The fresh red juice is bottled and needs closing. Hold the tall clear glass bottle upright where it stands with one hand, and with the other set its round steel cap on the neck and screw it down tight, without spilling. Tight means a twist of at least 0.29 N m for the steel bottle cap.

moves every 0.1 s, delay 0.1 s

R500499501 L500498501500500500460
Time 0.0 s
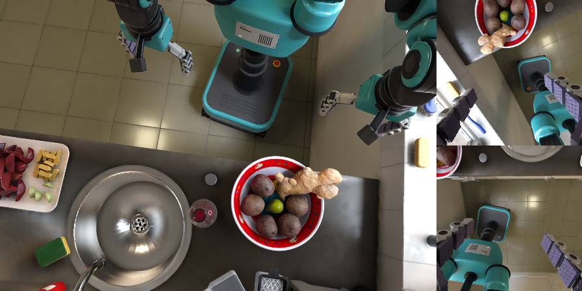C579 R465660329500600500406500534116e495611431 L571656294500600500406500535116e582611398

R500503497498498499500 L495504501499499500460
R501509490495495499500 L488513499497499501460
R501517481491491498500 L478525497494497501460
R501525473487488497500 L469535495491496502473
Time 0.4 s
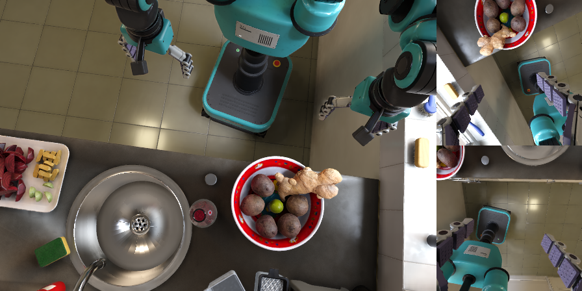C579 R465663327501600497405502531116e495611431 L569659293500600498406500534085e582611399

R500531467485485496500 L463542494489495502500
R500533464484484496500 L460546493488495502500
R501533463483484496500 L459547493488495502500
R501533463483484496500 L459547493488495502500
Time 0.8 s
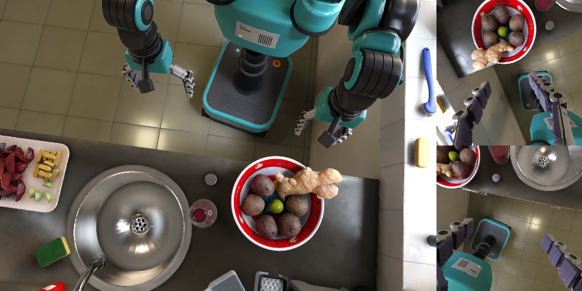C579 R466672317507598483402510515116e495611430 L558672291499599487404502528072e581610404

R502534463482484495500 L459547493488495503500
R502534463482483495500 L459547493488495503500
R501534463482483496500 L459547493488495503500
R501533463483484496500 L459547493489495503500
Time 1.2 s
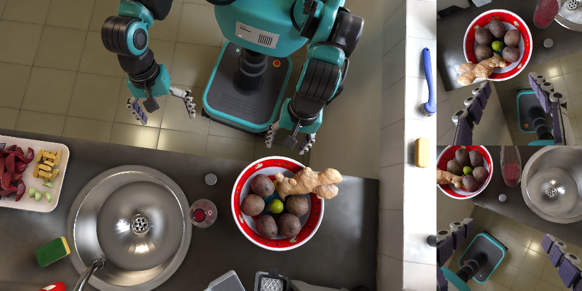C579 R467687302520591463402517489116e492613425 L541692287498596470402504521072e580610405

R502533463483484496500 L459548493489495503500
R502533463483484495500 L460548492488495503500
R502534463483483496500 L460547492488495502500
R502534464483483496500 L460547493488495502500
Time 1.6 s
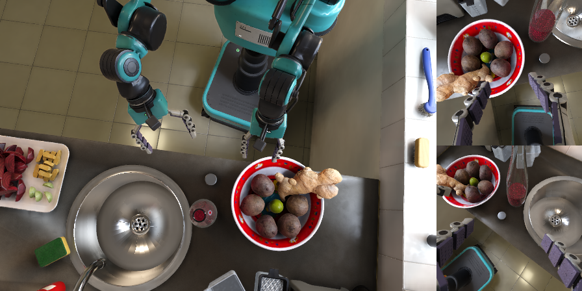C579 R468699288533581451408518466116e487617415 L527710284497590457401504514072e574612398

R502533464483484496500 L459547493489495503500
R502533464483484495500 L459547493489495503500
R502533464483484495500 L459547493489495503500
R502534464483484495500 L460547493489495502500
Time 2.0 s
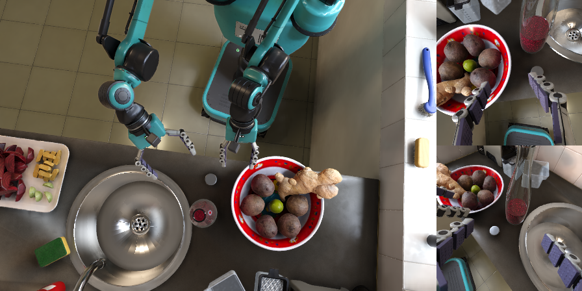C579 R468712274548567444418513445116e479626401 L512728280499583444400503507072e564617388

R502533465483484496500 L461546493489496502500
R502531466484484496500 L463544494489496502500
R502527471486486497500 L468538495491496502500
R502521478489490497500 L475529496493497502500
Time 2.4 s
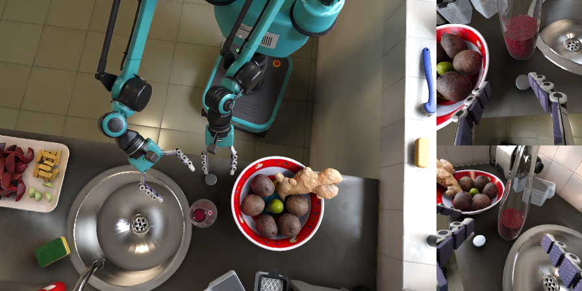C579 R469724261563553443431505428116e471643386 L498744277500574433400501501072e548628376

R502512487493494498500 L484518498496498501500
R503504494 L493508500498499501500
L499501501
hold
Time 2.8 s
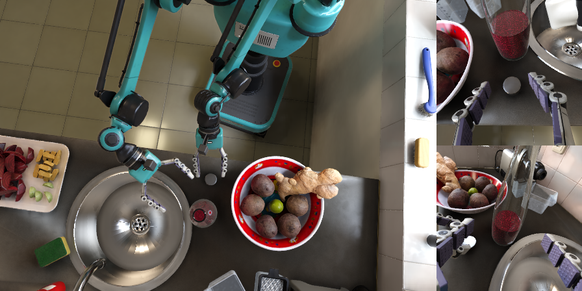C579 R469729257569547444437500422116e467655379 L492751276501571429400500498072e540636372

hold
hold
hold
R501498501
R502497501 L502496501
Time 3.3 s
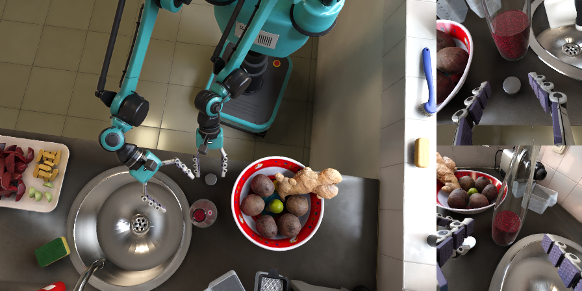C579 R469729256568547444437500423116e467656379 L492751276501571429400500498072e540636372

R502496501
hold
hold
hold
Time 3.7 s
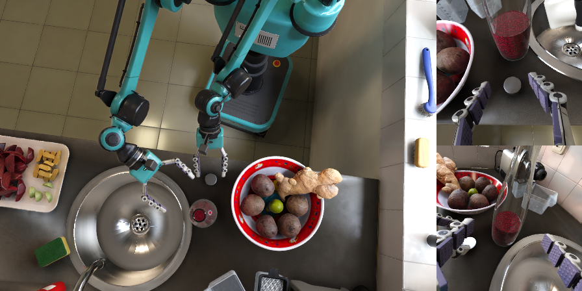C579 R469728257568547444437500423116e467655379 L492751276501571429400500498072e540636372

R509505494 L501506498
R517512487 L501514495
R527519478499499501500 L501520492
R531521474 L500521492
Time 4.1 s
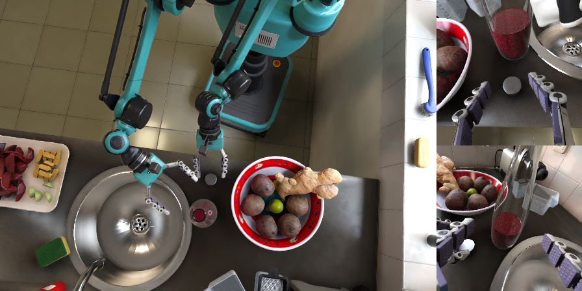C579 R473731254569547444437500423116e468657377 L492754275501571429400500498072e539638371

R533519473 L500519494
R531515476 L501516497
R528512479 L501514498
R523509483 L501512498
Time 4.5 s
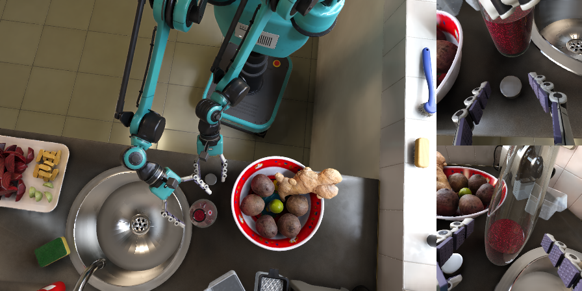C579 R484738244569547445437499422116e472666371 L492761273501571429400500498072e537643367

R515505489
hold
L501499501
R500498502500500500460 L501499501500500500460
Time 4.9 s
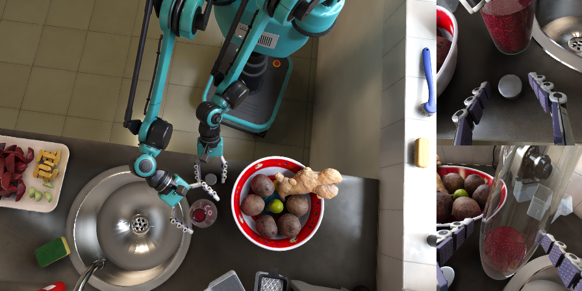C579 R489740240569547445437499422116e475670369 L492764272501571429400500498072e536646365

R500498502500500500460 L501499501500500500460
R500498501500500500460 L500499500500500500460
R501498501500500500460 L500498501500500500460
R501498501500500500460 L500498501500500500490
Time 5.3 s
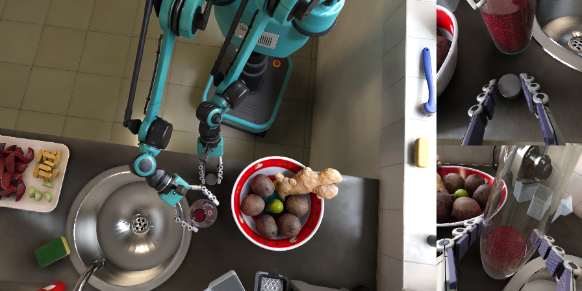C579 R489740241569547444437500422085e475670369 L492764272501571429400500498041e536646365

R501498501500500500490 L501498501500500500490
R501498501500500500490 L501498501500500500490
R501498501500500500490
hold
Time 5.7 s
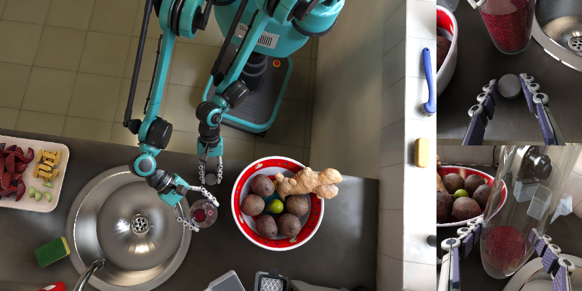C579 R489740241569547444437500422085e475670369 L492764272501571430400500498040e535646365

hold
hold
hold
L503487500
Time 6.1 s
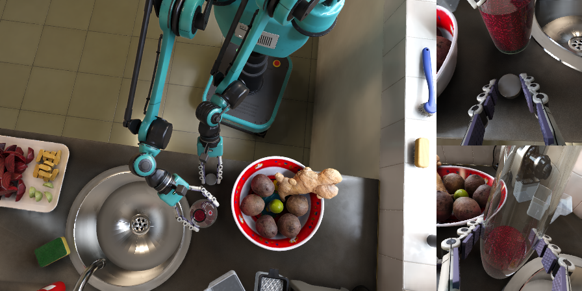C579 R489740241569547444437500422085e475670369 L492764272501571430400500498040e536646365

L505475499499498500500
L508462499499497500500
L511453498499495500500
L514445498500493500500
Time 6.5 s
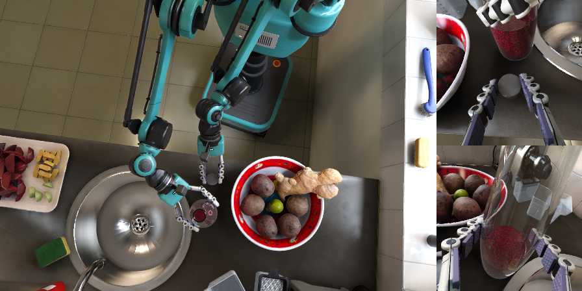C579 R489740241569547444437500422085e475670369 L494755272503571429400500496040e538642368

L516441497500491500500
L517438497499489500500
L518437496499488500500
L517435496499487500500
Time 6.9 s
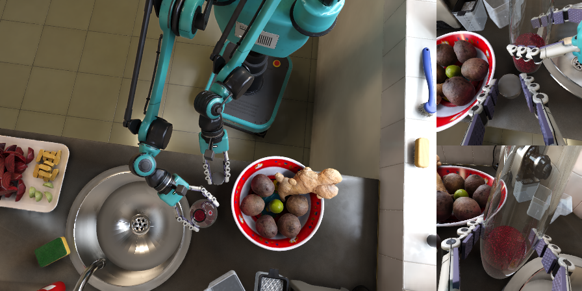C579 R489740241569547444437500422085e475670369 L499735271511571431401500485040e546630375

L516435494499487500500
L512435491499487500500
L507436488499488499500
L498437483499489499500
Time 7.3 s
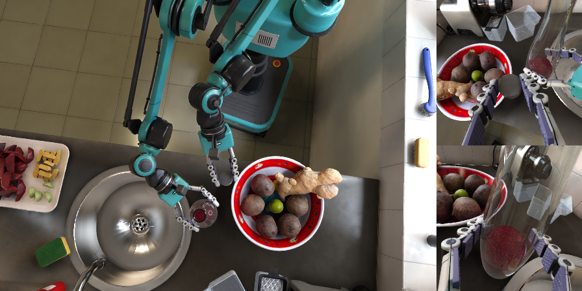C579 R489740241569547444437500422085e475670369 L504713268521571433405500470040e553623382

L491439479498489500500
L483443475498490500500
L478448472499491500500
L476459470499492500500
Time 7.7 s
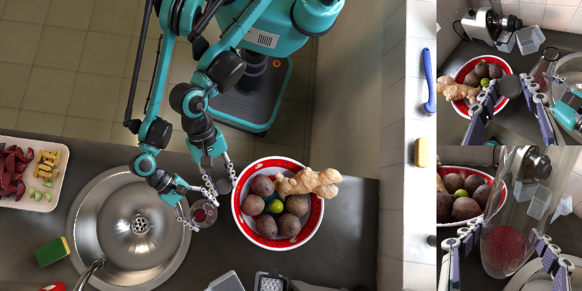C579 R489740241569547444437500422085e475670369 L501692260530571437410500457040e552624381

L476471470499494500500
L476486472498496500500
L476498473498497500500
L479506476499498500500
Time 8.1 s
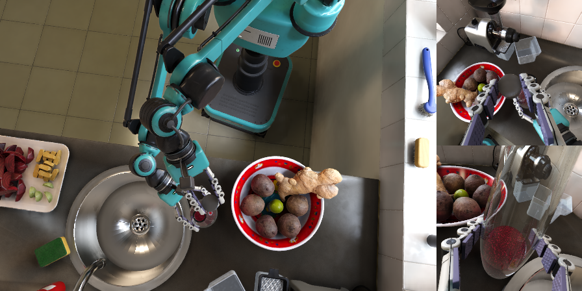C579 R489740241569547444437500422085e475670369 L492683250535571439413501450040e542636371

L483508480
L491506488
L497502495499500500500
hold
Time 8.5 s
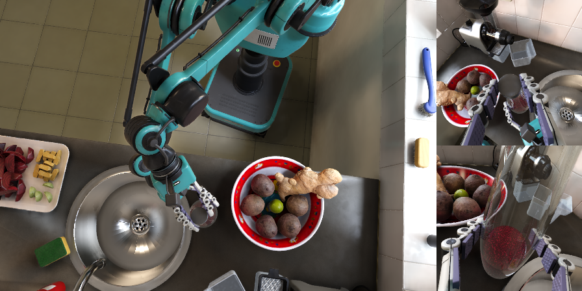C579 R489740241569547444437500422085e475669369 L487686243537571440414501449040e535651362

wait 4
L501499502
hold
hold
L502498502
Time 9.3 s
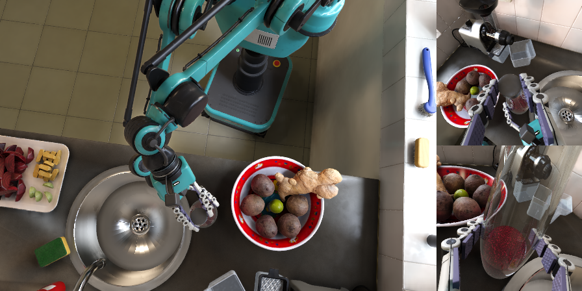C579 R489740241569547445437500422085e475670369 L486686243537570439414500449040e534651362

hold
hold
L501501502
L501504502
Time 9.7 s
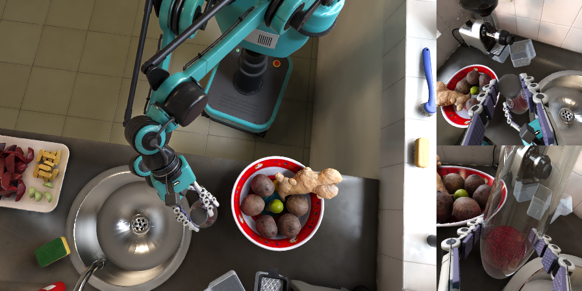C579 R489740241569547445437500422085e475670369 L487686243537570439414500449040e534651362

L501505502
L501504501
L501503501
L501503501
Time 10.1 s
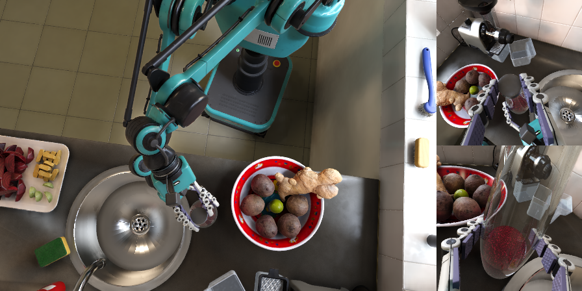C579 R489740241569547445437500422085e475670369 L486688243537570439414500449040e535650362

L501503501
L502502501
hold
hold
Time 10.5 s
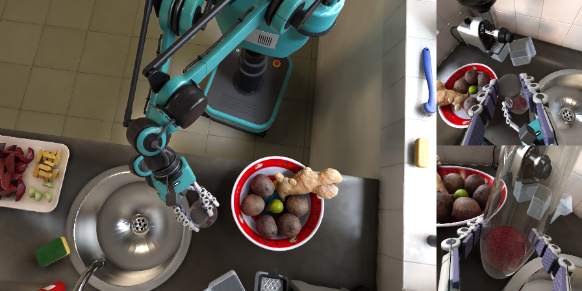C579 R489740241569547445437500422085e475670369 L486690243537570439414500449040e535650362

L501499502
hold
hold
L501500501
L501503501
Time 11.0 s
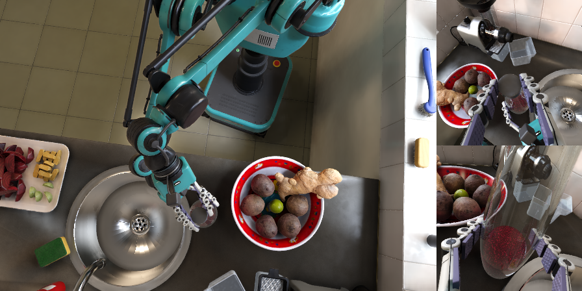C579 R489740241569547445437500422085e475670369 L486690243537570439414500449040e535650363

L502505501
L502505501
L502503502500505500500
L502501502500510500500
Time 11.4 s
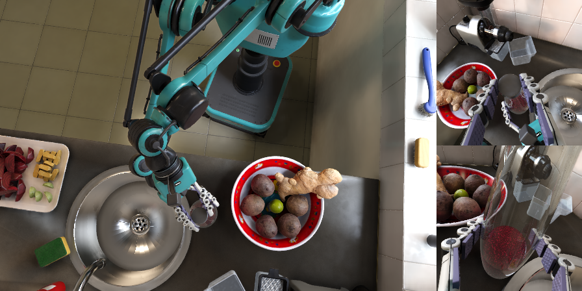C579 R489740241569547445437500422085e475670369 L486692243536570439414500449040e535650363

L502500502500516500500
L502500502501520500500
L502500501501522500500
L502500501500523500500
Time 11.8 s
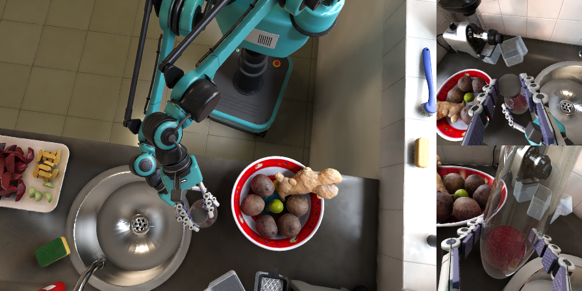C579 R489740241569547444437499422085e475670369 L487692243524570433406500467040e540640367

L502500501500523500500
L502500502500523500500
L502500501501523500500
L502500501501524500500
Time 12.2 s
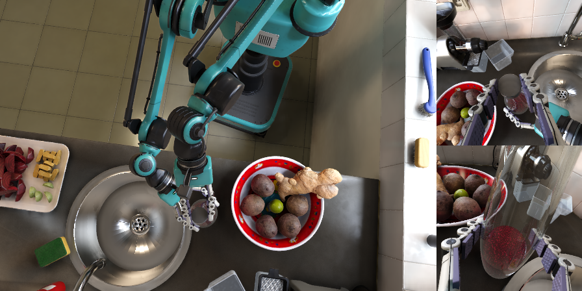C579 R489740241568547444437499422085e475670369 L487692243504570429400500494040e548631372

L502500501500524500500
L502500501500524500500
L502500501500523500500
L502500500500523500500
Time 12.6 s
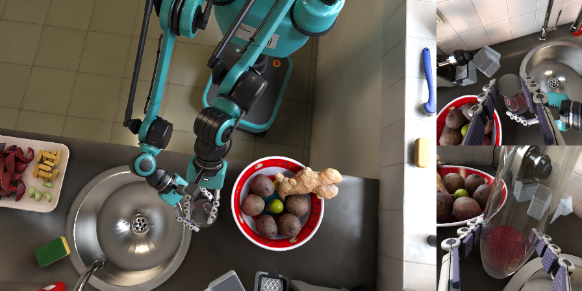C579 R489740241568547445437499422085e475670369 L487692243483570431403500523040e555626375

L502500500500523500500
L502500501500524499500
L502500501500524499500
L501500501500524500500
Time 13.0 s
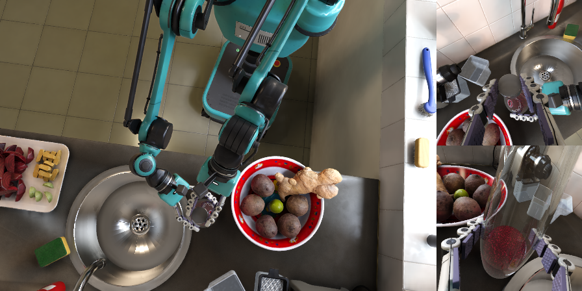C579 R489740241568547445437499422085e475670369 L488692243465570438413500550040e560624375

L501500500501524500500
L501500500501524499500
L501500500500524499500
L501500501500524500500
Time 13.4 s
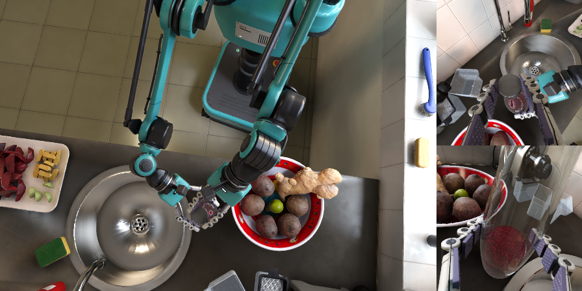C579 R489740241568547445437500422085e475670369 L488692243449570451431500572040e563626371

L501500501500524500500
L501500500500523500500
L501500500500524499500
L501500501500524500500
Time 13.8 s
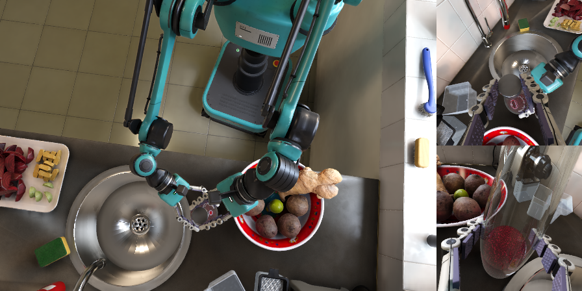C579 R489740241568547445437499422085e475670369 L488692242437570467454500589040e565630364

L501500501500524500500
L501500501500524500500
L500500500500523500500
L500500500500523500500
